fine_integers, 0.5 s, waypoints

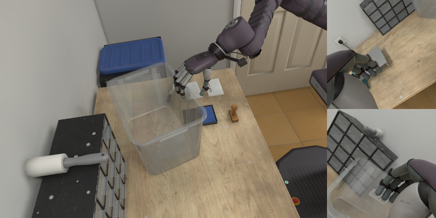R 765 23 285, 34 10 -93, 89 29 36, 59, tips 15 -3 139, 21 71 140, 4 70 141, -12 72 136, -27 82 121. L 376 508 327, 0 0 -100, -100 0 0, 114, tips 15 24 137, 21 -109 141, 4 -109 141, -13 -110 136, -28 -111 118. Camera 840 696 897, 3 -71 -70, -99 8 -13
76518,2326,28536,17027,23316,4203,5865,1476,-317,13924,2119,7074,14045,357,7022,14052,-1241,7239,13623,-2710,8246,12077,37568,50804,32745,22188,-22191,5,11420,1504,2438,13741,2105,-10924,14063,399,-10932,14050,-1255,-10999,13594,-2806,-11108,11814

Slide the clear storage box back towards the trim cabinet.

74795,2310,28011,17028,23550,4226,5837,1481,-325,13922,2118,7078,14042,360,6994,14026,-1244,7235,13627,-2705,8243,12080,37574,50829,32723,22202,-22205,-4,11420,1504,2438,13741,2105,-10924,14063,399,-10932,14050,-1255,-10999,13594,-2806,-11108,11814
